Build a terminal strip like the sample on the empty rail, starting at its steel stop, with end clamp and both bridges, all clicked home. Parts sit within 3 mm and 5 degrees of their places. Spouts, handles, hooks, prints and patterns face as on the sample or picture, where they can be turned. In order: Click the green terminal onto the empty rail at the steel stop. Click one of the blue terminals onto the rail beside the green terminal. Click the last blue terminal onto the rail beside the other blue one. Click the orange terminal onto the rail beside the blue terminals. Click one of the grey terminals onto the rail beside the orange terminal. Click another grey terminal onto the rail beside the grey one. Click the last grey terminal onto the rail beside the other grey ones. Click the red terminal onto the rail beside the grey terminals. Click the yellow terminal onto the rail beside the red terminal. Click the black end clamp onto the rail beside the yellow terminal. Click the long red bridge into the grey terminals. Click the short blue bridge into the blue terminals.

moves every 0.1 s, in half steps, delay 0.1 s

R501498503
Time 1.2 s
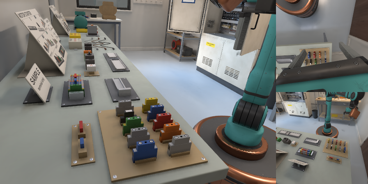C526 R569526352500600500545500410110

R492502503500506500500
R479508503500516500492
R461516503500530500500
R448522503500538500495
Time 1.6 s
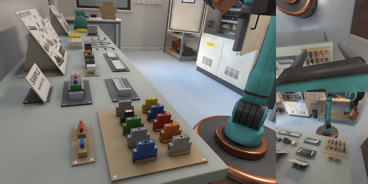C526 R567527352500600500539500408102

R441526503500544500500
R439528501500546500495
R437528503500546502500
R439528504500546502495
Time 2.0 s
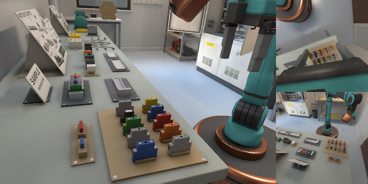C526 R556532352501600500512500401092

R439528504500544502500
R438526503500544500495
R438528503500546500500
R438528504500546500495
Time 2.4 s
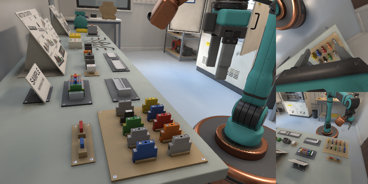C526 R545538352500600500484500401082

R440528504500546502500
R438528503501544502495
R437526503500546500500
R438528503500546500495
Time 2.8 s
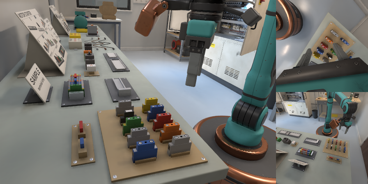C526 R533543352500600500456500410072

R438528503500546500500
R438528503501544502495
R438526504500544500500
R437526504500546500495
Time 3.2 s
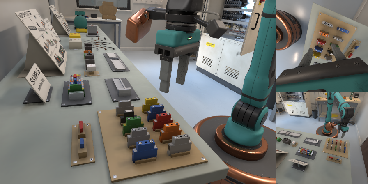C526 R522549352500600500432500426062

R439528504500546500500
R439528503500546500493
R440528503500544500500
R443532504500544500500
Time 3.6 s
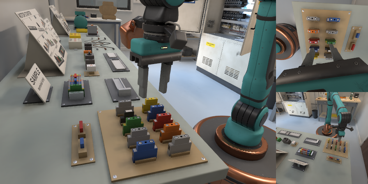C526 R510554353501600500414500449050

R452538504502538501500
R462544502501528503500
R476546501499516502500
R487546502
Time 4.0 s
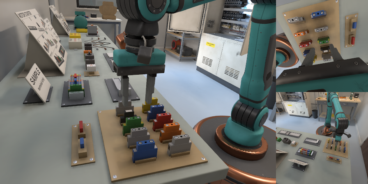C526 R502562353500600500405500469050

R495534503500502500500
R499518502
hold
hold
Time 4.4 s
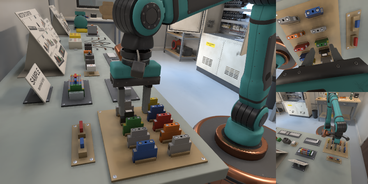C526 R500568353500600500404500471050

hold
hold
hold
R503494503
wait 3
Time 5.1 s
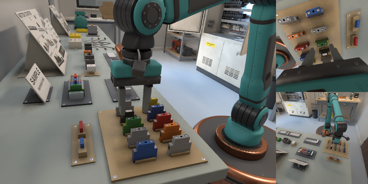C526 R501567353500600500404500471050

hold
R500510500
R500522500
R500530500
R502530501
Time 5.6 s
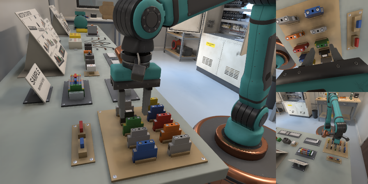C526 R501570353500600500404500471050

R502520501
hold
hold
R501498502500500500460
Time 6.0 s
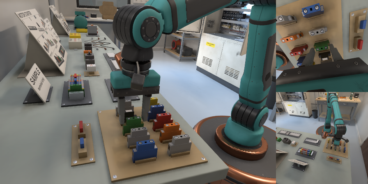C526 R501573353500600500404500471050

R501498502500500500460
R501498502500500500460
R502498501500500500490
R502498501500500500490
R502498501500500500490
hold
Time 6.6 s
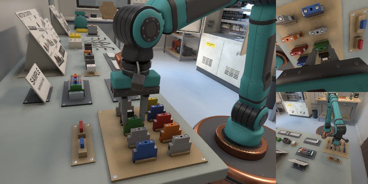C526 R501574353500600500404500471037

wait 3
R499484502
R501464504
R499432510
R499410523
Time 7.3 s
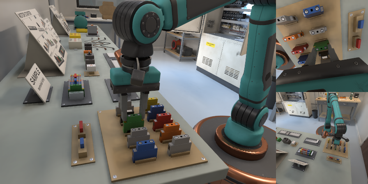C526 R501570353500600500404500471037

R492414554
R486436588
R480466613
R480484621
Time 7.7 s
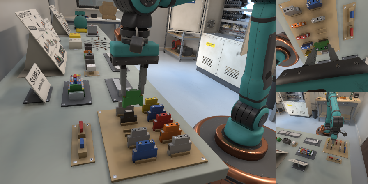C526 R499557364500600500404500471037

R478494625
R478498625
R478498625
R480498626
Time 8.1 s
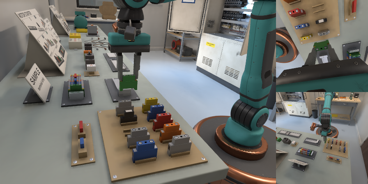C526 R495556386501600500404500471037

R479496623
R481498616
R485508590
R491516562
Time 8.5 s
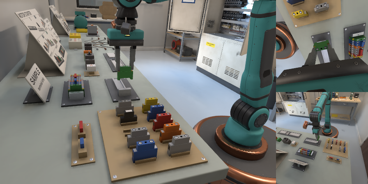C526 R491556407501600500404500471037

R496524534
R499528516
R500530506
R501526502
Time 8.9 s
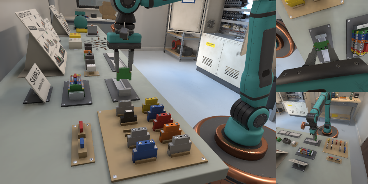C526 R490561414500600500404501471037

R502516501
hold
R502500499
hold
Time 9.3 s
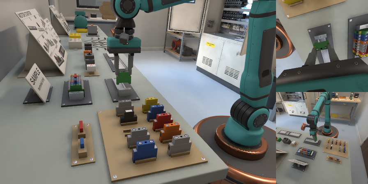C526 R490564414500600500404500471037

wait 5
R502498499
hold
hold
hold
R502512499
R503526497
R503538497
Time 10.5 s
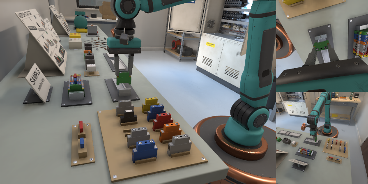C526 R490564414500600500404500471037

R502538499
R502538499
R502534501
R502530501
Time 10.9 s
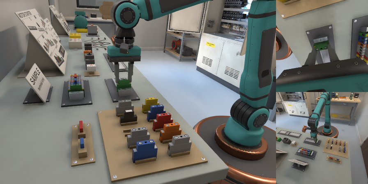C526 R490572413500600500404501471037

R502528501
R502528499
hold
R502518499
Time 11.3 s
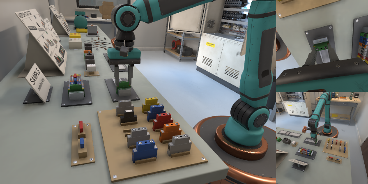C526 R490573413500600500404500471037

R502508499
R502500499500500500500
R502492499
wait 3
R502494501500500500513
hold
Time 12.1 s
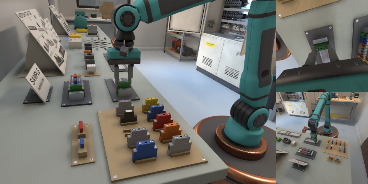C526 R490573413500600500404500471037

R502484501
R505470497
R513454483
R526446464
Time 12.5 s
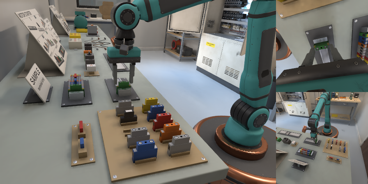C526 R490571413500600500404500471050

R543460436
R558480413
R568494399
R569498397
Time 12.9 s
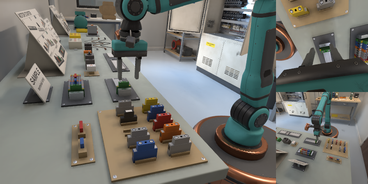C526 R496564403500600500404500471050

R569498397
R568498397
R568500399
R563504408
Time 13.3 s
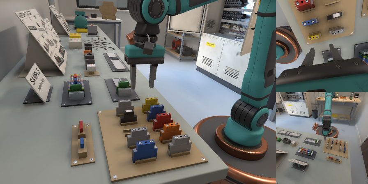C526 R508564385500600501404500471050

R545512432
R529518459
R514514481
R506506493
